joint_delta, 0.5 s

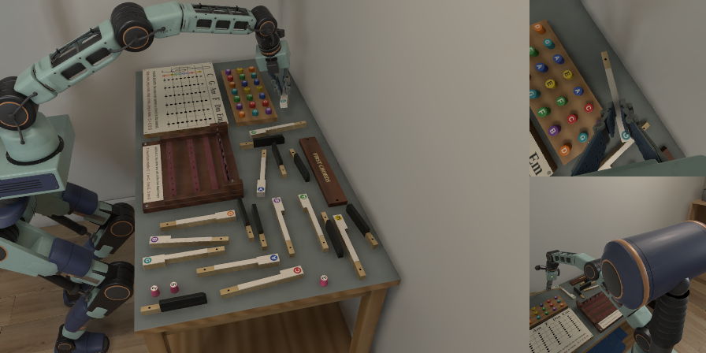R joints -2 58 15 46 -2 58 -65, 776 154 90, 29 23 -93, 93 -32 21, 12. Torso joints 222. Base. Camera 454 -1094 839, 15 74 -66, 98 -21 -1

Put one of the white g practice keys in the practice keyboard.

R508247436917536335738488 B500500500
